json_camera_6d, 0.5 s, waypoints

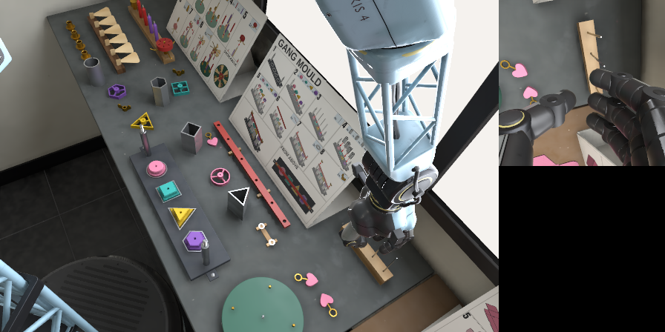R 254 149 820, 11 53 84, 95 -30 6, 13, tips 0 -19 176, 30 17 178, 0 17 178, -30 17 178. Camera 905, 6 -57 -82
{"arm": {"position": [0.254, 0.149, 0.820], "rotation": [-0.285, -0.794, 0.537, 0.953, -0.297, 0.065], "gripper": 0.013, "thumb": [0.000, -0.019, 0.176], "index": [0.030, 0.017, 0.178], "middle": [0.000, 0.017, 0.178], "ring": [-0.030, 0.017, 0.178]}}

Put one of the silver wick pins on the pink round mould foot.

{"arm": {"position": [0.317, 0.178, 0.817], "rotation": [-0.267, -0.798, 0.541, 0.955, -0.294, 0.037], "gripper": 0.014, "thumb": [0.000, -0.019, 0.176], "index": [0.030, 0.017, 0.177], "middle": [0.000, 0.018, 0.178], "ring": [-0.030, 0.018, 0.178]}}
